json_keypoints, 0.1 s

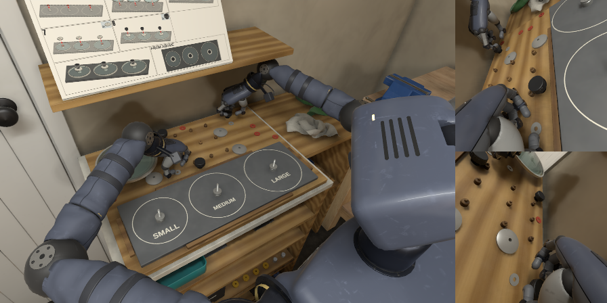R 710 -202 50, 20 -7 -98, 36 93 0, 14, tips 17 26 106, 17 67 108, 6 43 74, -10 41 66, -22 39 59. L 581 79 27, 0 0 -100, -40 92 0, 14, tips 17 -27 107, 17 -68 108, 6 -44 74, -9 -40 66, -22 -39 59. Base. Camera 11 306 671, 59 -43 -68, -54 -84 5
{"right": {"points": [686.6, -193.0, 167.8, 703.8, -217.9, 50.4, 716.3, -185.9, 50.5], "thumb": [17.4, 26.1, 106.3], "index": [17.3, 67.5, 107.6], "middle": [6.4, 43.3, 74.2], "ring": [-10.1, 40.7, 65.9], "little": [-21.6, 38.9, 59.3]}, "left": {"points": [580.9, 78.6, 146.6, 573.8, 94.5, 26.6, 587.4, 63.0, 26.5], "thumb": [17.5, -26.5, 106.5], "index": [17.3, -68.0, 107.6], "middle": [6.3, -43.5, 74.0], "ring": [-9.5, -40.4, 65.6], "little": [-21.5, -39.2, 59.4]}, "base": [0.0, 0.0, 0.000]}

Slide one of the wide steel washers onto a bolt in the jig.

{"right": {"points": [686.5, -192.9, 167.8, 703.8, -217.9, 50.4, 716.4, -185.6, 50.5], "thumb": [17.5, 25.5, 107.2], "index": [17.3, 67.2, 107.6], "middle": [6.2, 43.0, 73.5], "ring": [-9.7, 40.8, 65.3], "little": [-21.2, 38.2, 58.5]}, "left": {"points": [581.0, 78.6, 141.4, 574.0, 94.4, 21.4, 587.5, 63.1, 21.4], "thumb": [17.4, -26.7, 106.5], "index": [17.0, -68.9, 107.5], "middle": [6.3, -43.5, 74.1], "ring": [-9.5, -40.6, 65.7], "little": [-21.4, -39.2, 59.5]}, "base": [0.1, 0.0, 0.001]}
